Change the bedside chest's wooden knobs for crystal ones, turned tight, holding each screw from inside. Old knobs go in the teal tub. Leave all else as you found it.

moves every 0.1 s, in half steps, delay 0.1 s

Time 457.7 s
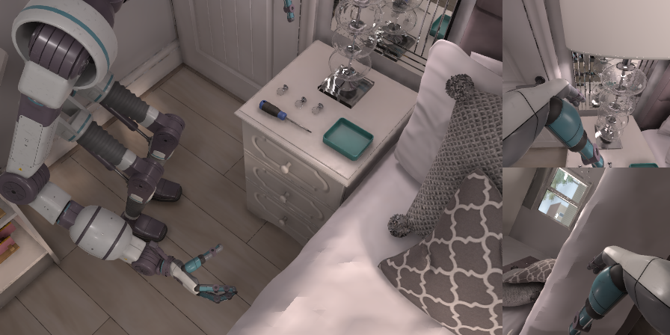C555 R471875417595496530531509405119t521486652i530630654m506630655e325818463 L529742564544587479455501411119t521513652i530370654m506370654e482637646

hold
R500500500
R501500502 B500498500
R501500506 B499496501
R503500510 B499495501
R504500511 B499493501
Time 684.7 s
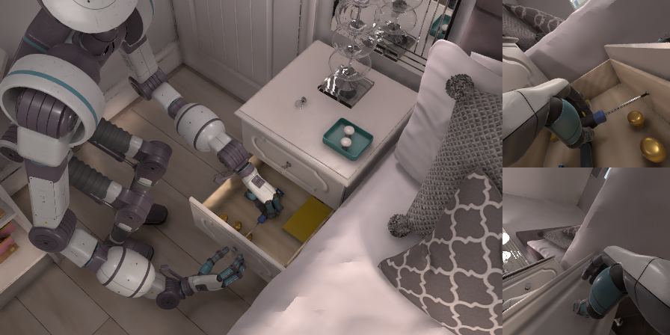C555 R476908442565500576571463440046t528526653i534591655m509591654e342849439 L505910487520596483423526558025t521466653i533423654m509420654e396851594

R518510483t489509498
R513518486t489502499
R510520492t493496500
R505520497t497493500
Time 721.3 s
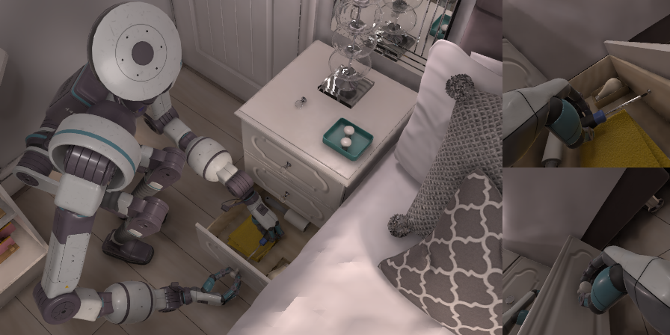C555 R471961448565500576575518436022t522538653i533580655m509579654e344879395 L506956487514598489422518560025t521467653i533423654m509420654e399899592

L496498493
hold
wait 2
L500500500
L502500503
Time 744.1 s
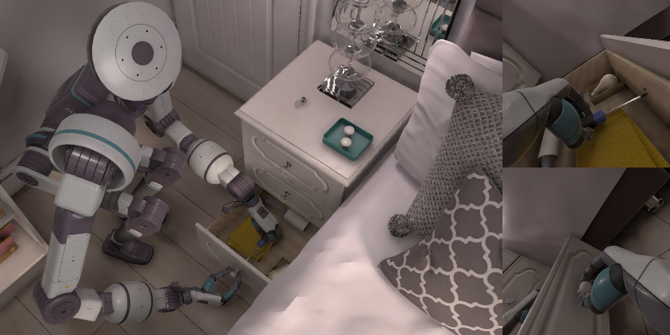C555 R471961448565500576575518436021t522538653i533580655m509579654e344879395 L504959487509599492421513560025t521467653i533423654m509420654e400900590

L507492505492502490500
L507486496
L508486493
L504490495
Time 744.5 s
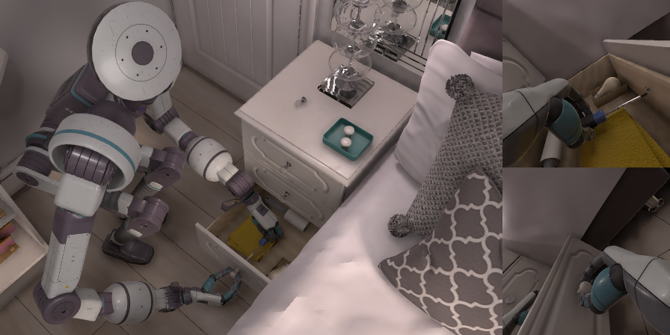C555 R471961448565500576575518436021t522538653i533580655m509579654e344879395 L506957487514598488423518561025t521467653i533423654m509420654e400899592

L501494493
L496498493
hold
L496500497
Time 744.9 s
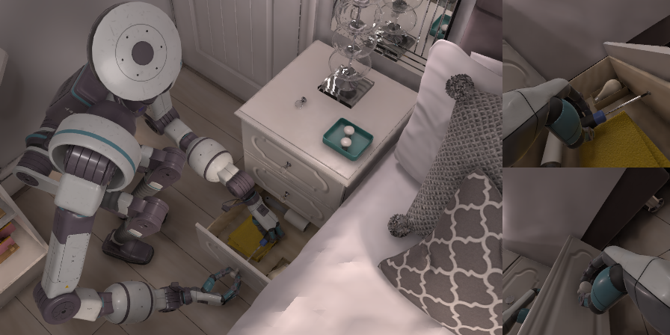C555 R471961448565500576575518436021t522538653i533580655m509579654e344879395 L506956486514598488422518561025t521467653i533423654m509420654e400899591

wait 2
L500500500
L502502503
L500502500
L496500497
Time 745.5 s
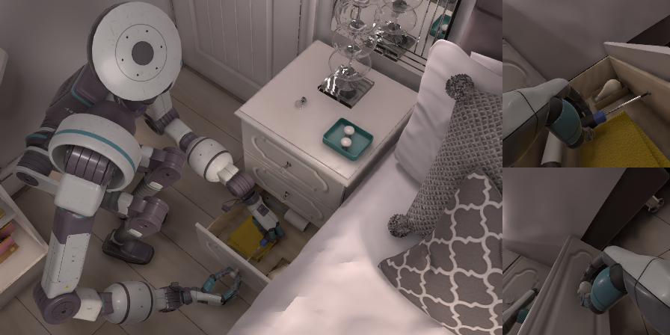C555 R471961448565500576575518436021t522538653i533580655m509579654e344879395 L506956487514598488423518561025t521467653i533423654m509420654e400899591

hold
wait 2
L500500500
L501500502
L500500500
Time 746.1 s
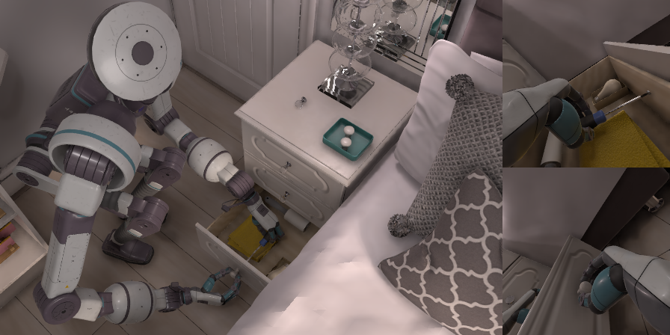C555 R471961448565500576575518436021t522538653i533580655m509579654e344879395 L506956487514598488422518561025t521467653i533423654m509420654e400899591

L496500497
hold
hold
hold
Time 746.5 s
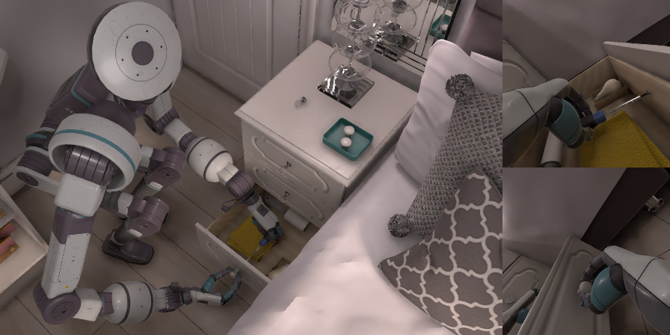C555 R471961448565500576575518436021t522538653i533580655m509579654e344879395 L506956487514598488422518561025t521467653i533423654m509420654e400899591

L500500500
L501502502
L500502500
L498500497
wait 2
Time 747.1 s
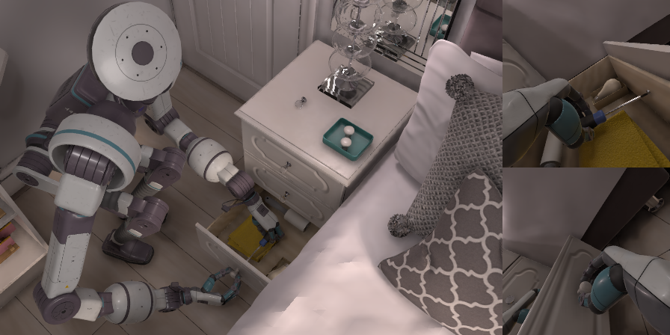C555 R471961448565500576575518436021t522538653i533580655m509579654e344879395 L506956486514598488422518561025t521467653i533423654m509420654e400899591

hold
L500498500
L502498503
L500500500t505461485
L496500497
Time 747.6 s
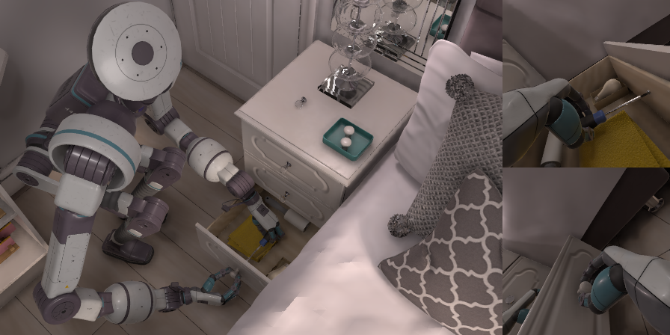C555 R471961448565500576575518436021t522538653i533580655m509579654e344879395 L506956487514598488423518561025t521467653i533423654m509420654e400899591

hold
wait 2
L500498500
L501496502
L500498500
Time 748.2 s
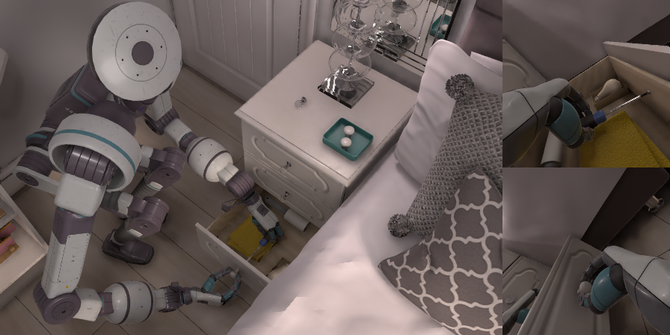C555 R471961448565500576575518436021t522538653i533580655m509579654e344879395 L506956487514598488423518561025t521467653i533423654m509420654e400899591

L496500497
hold
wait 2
L500498500
L499498503
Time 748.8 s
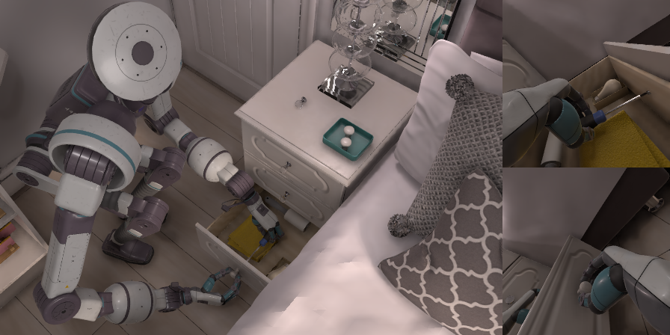C555 R471961448565500576575518436021t522538653i533580655m509579654e344879395 L506956487514598488422518561025t521467653i533423654m509420654e400899591

L498500501
L496500497
hold
hold
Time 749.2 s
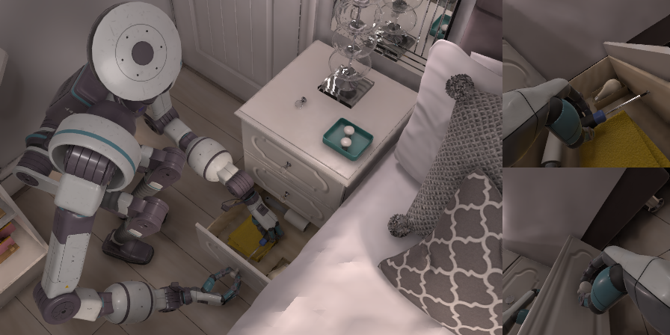C555 R471961448565500576575518436021t522538653i533580655m509579654e344879395 L506956487514598488422518561025t521467653i533423654m509420654e399899591

hold
L500502500
L502506503
L500504500
L496500497
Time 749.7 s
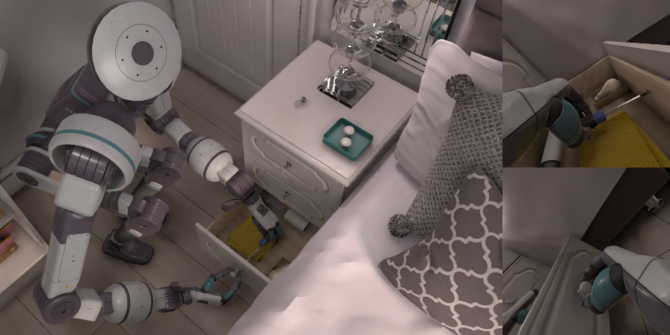C555 R471961448565500576575518436021t522538653i533580655m509579654e344879395 L506957487513598488423518561025t521467653i533423654m509420654e400899592

hold
hold
L498500497
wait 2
L500498500
L502496503
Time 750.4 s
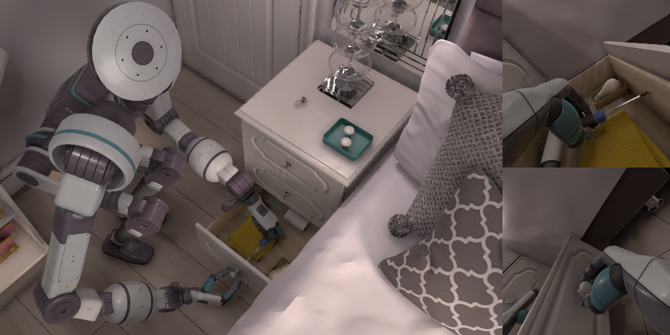C555 R471961448565500576575518436021t522538653i533580655m509579654e344879395 L506956487514598488422518561025t521467653i533423654m509420654e399899591

L500496500
L498498497
hold
L496500497
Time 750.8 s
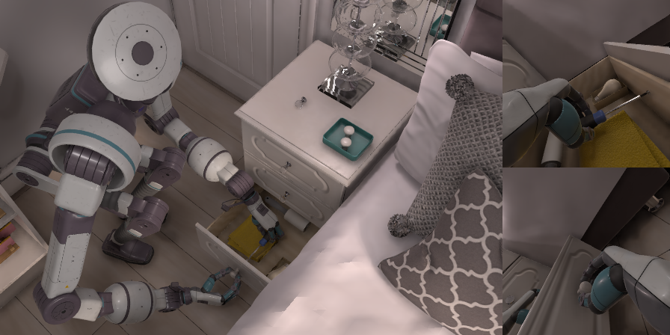C555 R471961448565500576575518436021t522538653i533580655m509579654e344879395 L506956487514598488422518561025t521467653i533423654m509420654e399899591

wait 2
L501500502
L502500503499500498500
L500500504494500494500
L497502504489500488500
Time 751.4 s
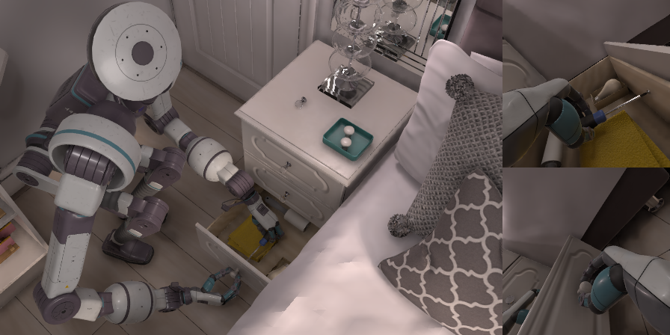C555 R471961448565500576575518436021t522538653i533580655m509579654e344879395 L506956487515598488423519560025t521467653i533423654m509420654e399899592

L496502505487500484500
L495502503487500484500
L494502501491500489500
L495500496
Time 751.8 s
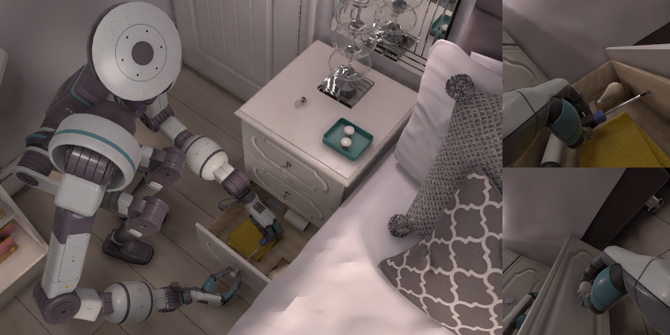C555 R471961448565500576575518436021t522538653i533580655m509579654e344879395 L505956487524595479425532558025t521467653i533423654m509420654e393898594

hold
hold
hold
L498502501
L500502504
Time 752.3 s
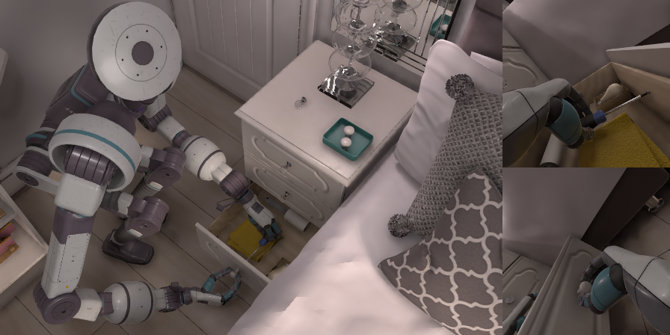C555 R471961448565500576575518436021t522538653i533580655m509579654e344879395 L505956487526594479426533558025t521467653i533423654m509420654e392898594

L500500500
L498500497
hold
L496500497
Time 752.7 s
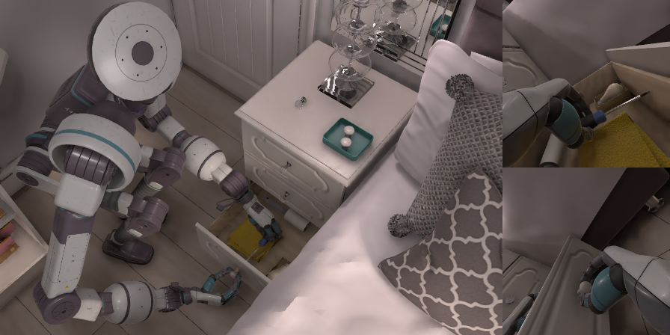C555 R471961448565500576575518436021t522538653i533580655m509579654e344879395 L505956487526594479426533558025t521467653i533423654m509420654e392898594

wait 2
L500500500
L502498503t503461485m499517493
L500498500
L498498497
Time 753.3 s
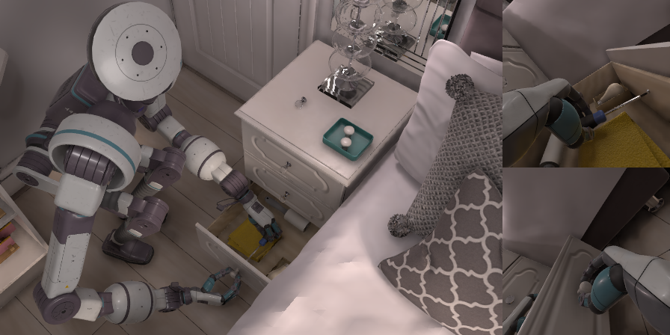C555 R471961448565500576575518436021t522538653i533580655m509579654e344879395 L505956487526594479426533558025t521466653i533423654m509420654e392898594

hold
hold
L501502502
L502502503
L500500500
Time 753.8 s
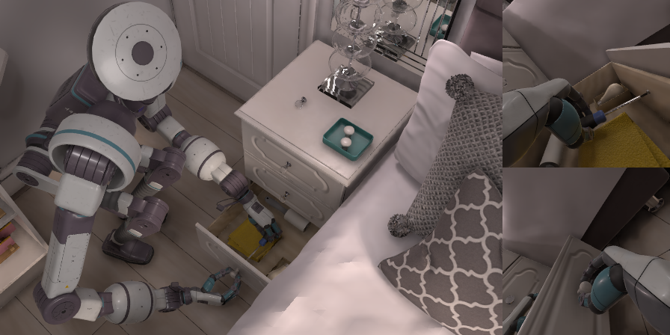C555 R471961448565500576575518436021t522538653i533580655m509579654e344879395 L505956487526594479426533558025t521466653i533423654m509420654e392898594

L496498497
hold
hold
L499500498
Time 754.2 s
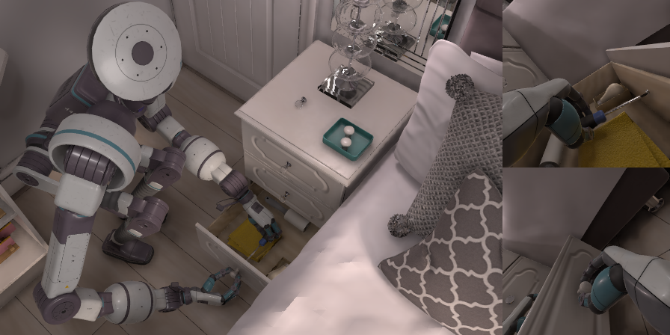C555 R471961448565500576575518436021t522538653i533580655m509579654e344879395 L505956487526594479426533558025t521466653i533423654m509420654e392898594

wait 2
L502500499
L504500503
L502500499
L498500497
hold
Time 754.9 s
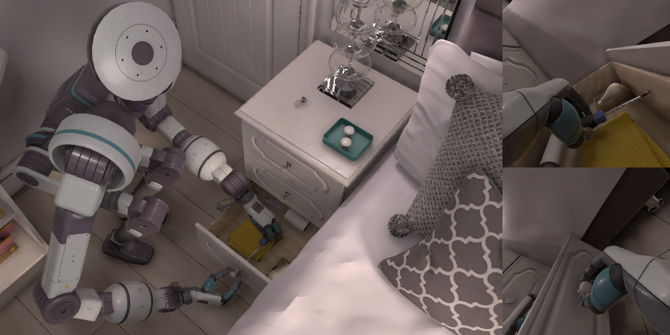C555 R471961448565500576575518436021t522538653i533580655m509579654e344879395 L506956487526594479426533558025t521466653i533423654m509420654e392898594

hold
L500496500
L502496503
L500496500
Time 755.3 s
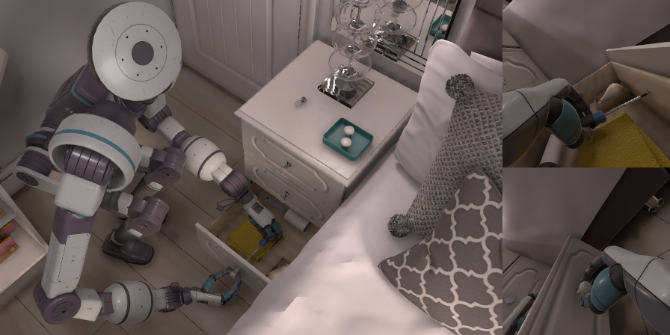C555 R471961448565500576575518436021t522538653i533580655m509579654e344879395 L506956487526594479426533558025t521466653i533423654m509420654e392898594

L498498497
hold
hold
L501502502
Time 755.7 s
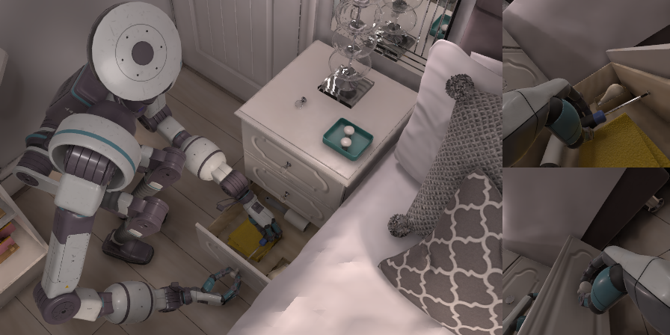C555 R471961448565500576575518436021t522538653i533580655m509579654e344879395 L506956487526594479426533558025t521466653i533423654m509420654e392898594

L502502503
L500502500
L498500497
L496500497
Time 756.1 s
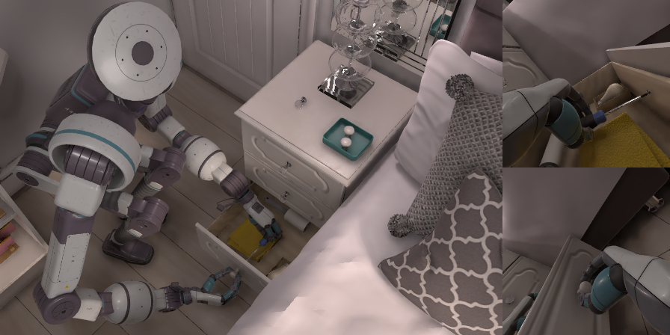C555 R471961448565500576575518436021t522538653i533580655m509579654e344879395 L506956487526594479426533558025t521466653i533423654m509420654e392898594

hold
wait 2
L502498499
L504496503
L500498500
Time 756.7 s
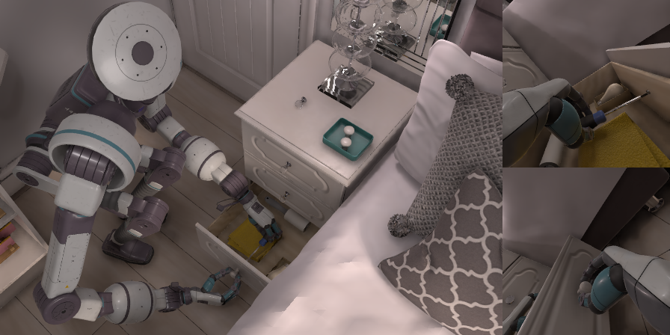C555 R471961448565500576575518436021t522538653i533580655m509579654e344879395 L506956487526594479426533558025t521466653i533423654m509420654e393898594

L496500497
hold
hold
L501498502
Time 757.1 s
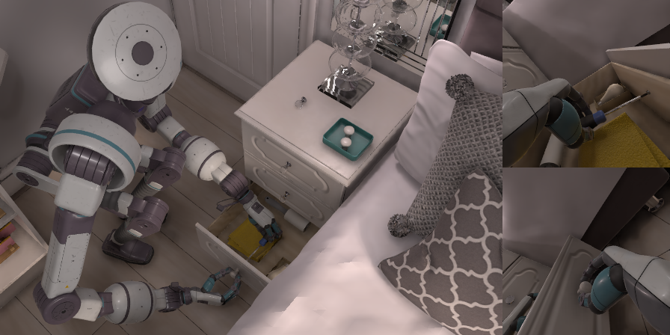C555 R471961448565500576575518436021t522538653i533580655m509579654e344879395 L506956487526594479426533558025t521466653i533423654m509420654e392898594

L504498503501500502500
L507500501508500510500
L508500498514500517500
L509498495517500523500
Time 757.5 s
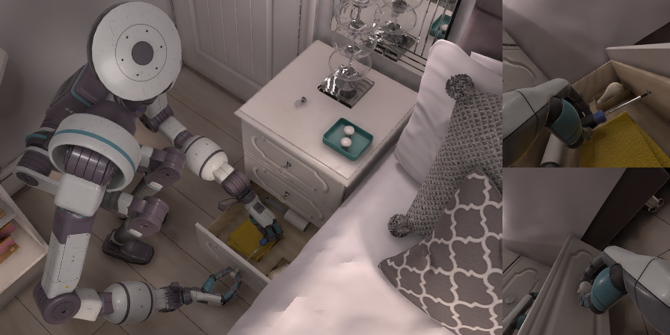C555 R471961448565500576575518436021t522538653i533580655m509579654e344879395 L506956487520597484424526559025t521466653i533423654m509420654e396899593

L506498494517500523500
L506498494519500522500
L506498494518500520500
L502498495512500514500
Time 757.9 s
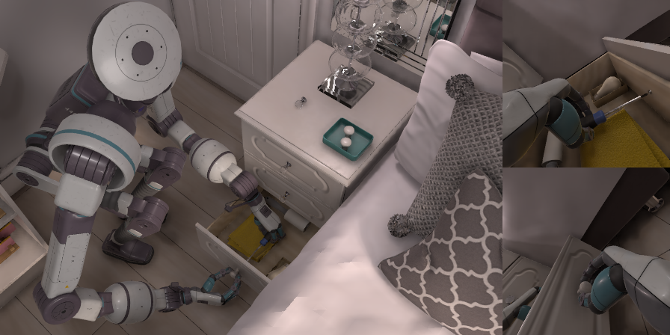C555 R471961448565500576575518436021t522538653i533580655m509579654e344879395 L507956487504600496421506562025t521466653i533423654m509420654e406901588

L497498495
hold
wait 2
L501500502
L502500503
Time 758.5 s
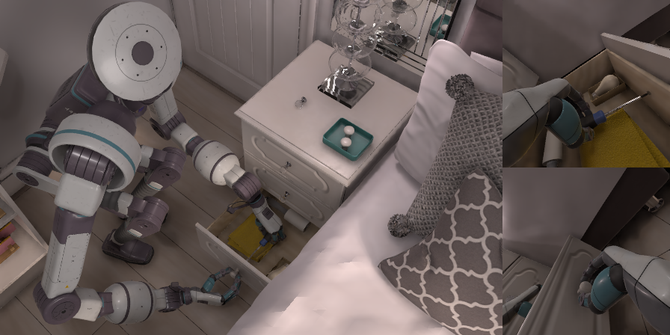C555 R471961448565500576575518436021t522538653i533580655m509579654e344879395 L506956486502600499421502562025t521466653i533423654m509420654e407901586

L501500502
L498500497
hold
hold
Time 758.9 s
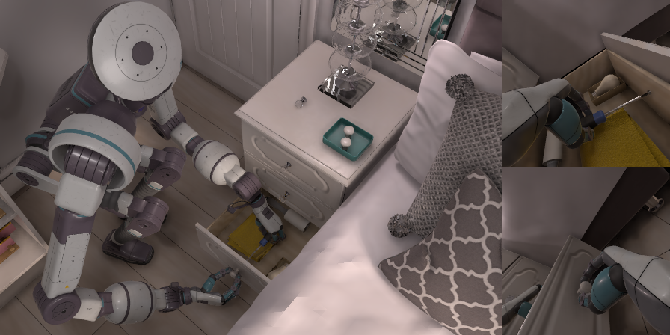C555 R471961448565500576575518436021t522538653i533580655m509579654e344879395 L506956486502600499421502562025t521466653i533423654m509420654e407901586

L501498502
hold
L500498500
L498498497
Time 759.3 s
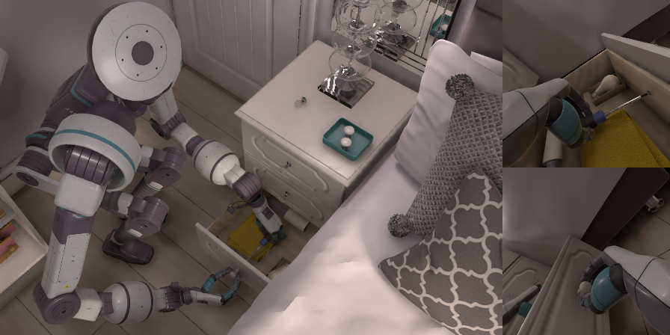C555 R471961448565500576575518436021t522538653i533580655m509579654e344879395 L506956486502600499421502562025t521466653i533423654m509420654e407901586

hold
hold
Lt505461485
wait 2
L501500502
L504502503
L500502500
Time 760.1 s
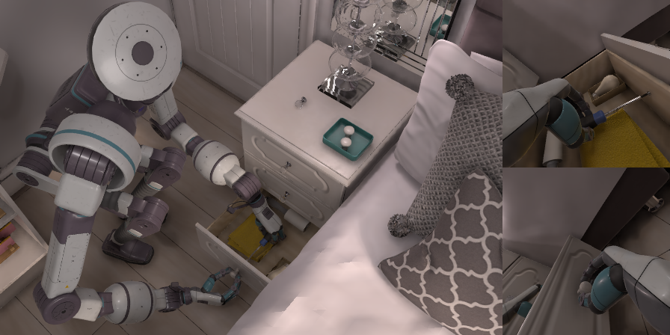C555 R471961448565500576575518436021t522538653i533580655m509579654e344879395 L507956486502600499421502562025t521466653i533423654m509420654e407901586

L498500497
hold
L498500497
hold
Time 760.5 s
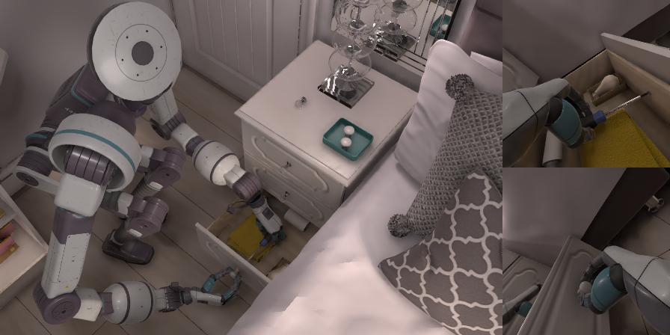C555 R471961448565500576575518436021t522538653i533580655m509579654e344879395 L507956486502600499421502562025t521466653i533423654m509420654e407901586

hold
L499498503
L500498504
L498498501
L496500497
hold
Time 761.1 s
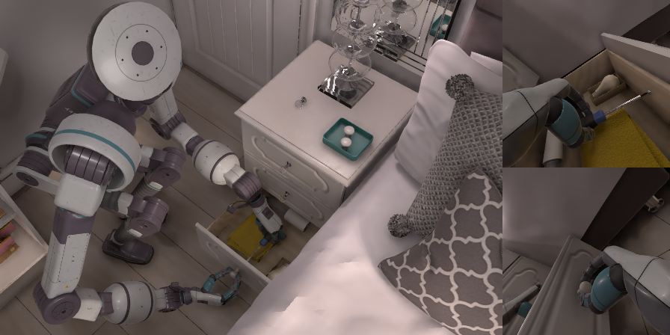C555 R471961448565500576575518436021t522538653i533580655m509579654e344879395 L506956486502600499421502562025t521466653i533423654m509420654e407901586

hold
L500500500
L502502503
L498502501
L496500497
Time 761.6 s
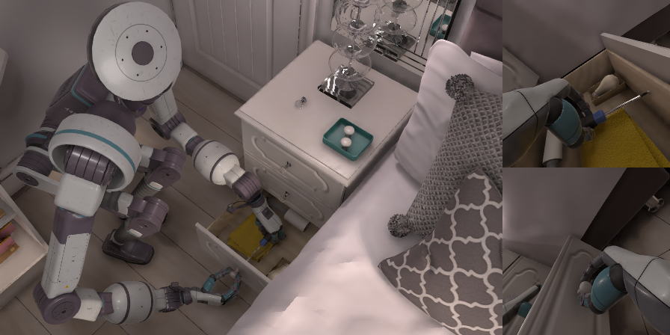C555 R471961448565500576575518436021t522538653i533580655m509579654e344879395 L506956487502600499421502562025t521466653i533423654m509420654e407901587

hold
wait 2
L500500500
L502500503
L500500500
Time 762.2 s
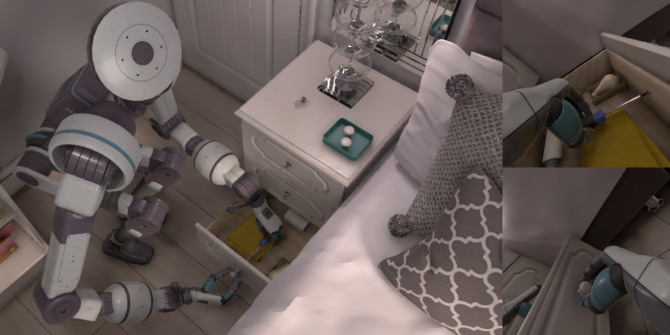C555 R471961448565500576575518436021t522538653i533580655m509579654e344879395 L506956487502600499421502562025t521466653i533423654m509420654e406901587

L498500497
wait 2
L500498500
L502496503
L500496500
